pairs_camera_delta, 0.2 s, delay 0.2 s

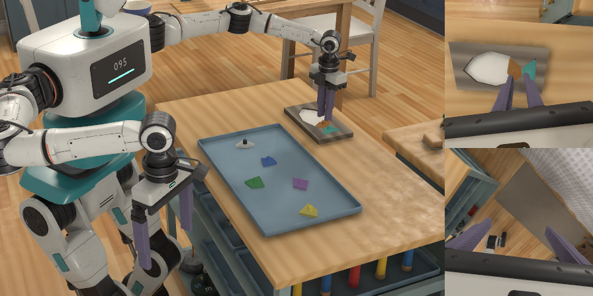R -113 192 1247, 1 86 52, -54 44 -72, 128. L 340 -111 2050, 1 85 52, 56 43 -71, 24. Base. Camera 1032, -1 -86 -52

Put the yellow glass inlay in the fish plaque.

R: position x=+0 y=+0 z=+0 | L: position x=-21 y=+34 z=-88 rotation rx=-0.2 ry=-1.4 rz=-0.7 | base forward=+0 left=+0 turn_left=+0.0
